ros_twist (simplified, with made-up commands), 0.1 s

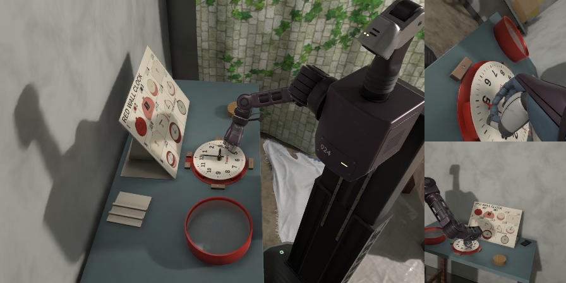R 102 -424 32, 10 -17 -98, 80 60 -2, 0, tips 14 32 90, 16 46 92, 5 37 57, -8 35 51, -18 34 46. Base. Camera 756 319 1092, -42 -56 -72, -81 59 1

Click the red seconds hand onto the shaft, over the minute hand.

twist: {linear: {x: -0.010, y: -0.003, z: -0.005}, angular: {x: -0.11, y: 0.37, z: -0.10}}
gripper: {position: 0.000}
thumb: {thumb_x: 0.000, thumb_y: 0.000, thumb_z: 0.000}
index: {index_x: 0.000, index_y: 0.000, index_z: 0.000}
middle: {middle_x: 0.000, middle_y: 0.000, middle_z: 0.000}
ring: {ring_x: 0.000, ring_y: 0.000, ring_z: 0.000}
little: {little_x: 0.000, little_y: 0.000, little_z: 0.000}
cmd_vel: {linear: {x: 0.000, y: 0.000}, angular: {z: 0.00}}
